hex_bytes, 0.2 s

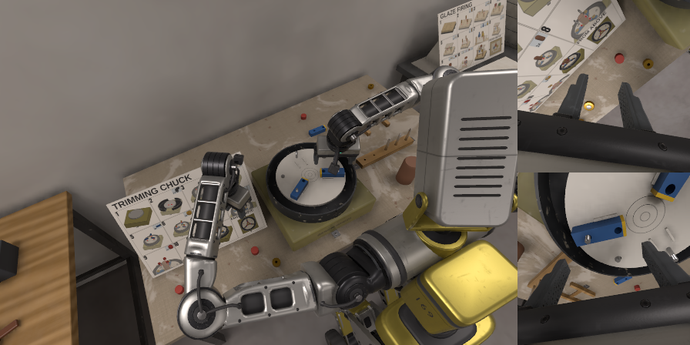R 153 682 528, 2 97 26, -100 0 7, 93. L -148 671 365, -1 100 0, 83 1 -56, 40. Base. Camera 895, -10 80 59, 99 12 0

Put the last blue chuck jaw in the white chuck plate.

80080080080080080027E800800800800800800A2A97E800800
